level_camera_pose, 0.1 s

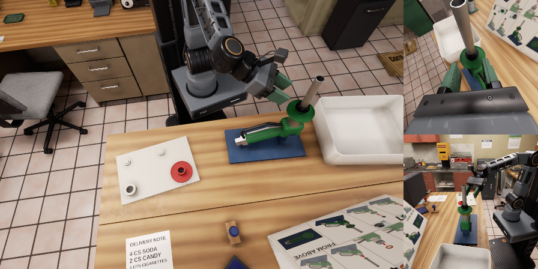R 204 471 393, 84 46 -28, -31 -1 -95, 45. Base. Camera 741, -4 87 49, 100 5 0
R551618348584546472469499405045 B500500500

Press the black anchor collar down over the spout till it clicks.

R544613351584547472469499405070
